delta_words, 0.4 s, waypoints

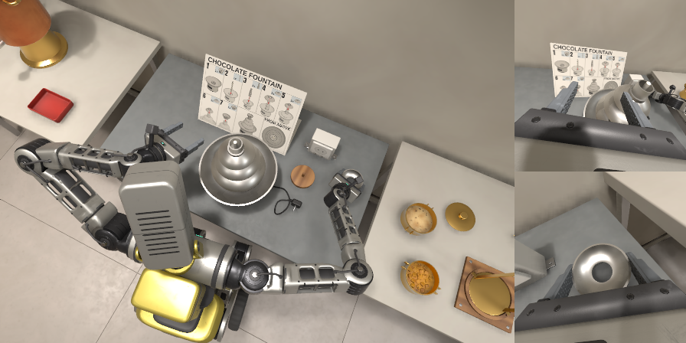R 400 1231 438, 54 61 58, 73 1 -68, 90. L -198 882 460, 58 42 70, 77 -1 -64, 78. Base. Camera 1263, 1 93 36, 100 -1 0

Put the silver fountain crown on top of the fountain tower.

R up 18 close 10 L left 90 up 27 away 66 tipnear 2 ccw 5 tipleft 1
